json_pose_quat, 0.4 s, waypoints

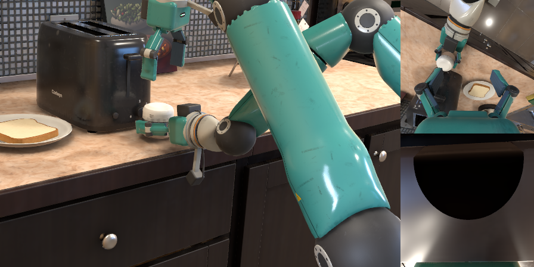R 663 48 25, 98 0 -19, 0 100 0, 60. L 570 108 157, 11 -3 -99, -41 91 -7, 96. Camera -318 808 409, 71 -64 -31, -65 -76 7
{"right": {"position": [0.663, 0.048, 0.025], "rotation": [0.638, 0.001, 0.770, -0.002], "gripper": 0.060}, "left": {"position": [0.570, 0.108, 0.157], "rotation": [0.049, -0.212, 0.976, -0.024], "gripper": 0.096}}

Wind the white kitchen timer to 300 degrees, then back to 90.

{"right": {"position": [0.664, 0.048, 0.019], "rotation": [0.639, 0.001, 0.770, -0.002], "gripper": 0.051}, "left": {"position": [0.567, 0.115, 0.158], "rotation": [0.049, -0.212, 0.976, -0.023]}}
